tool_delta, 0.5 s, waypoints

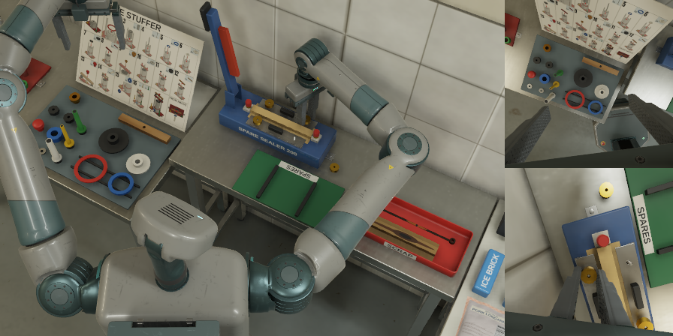R 129 1544 1145, 0 100 0, -81 0 -59, 25. L -416 1255 1167, 0 100 0, 100 0 1, 128. Base. Camera 2447, -1 85 53, 100 2 0

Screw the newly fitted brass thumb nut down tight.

R499501500500500394515 L500500500 B500500500
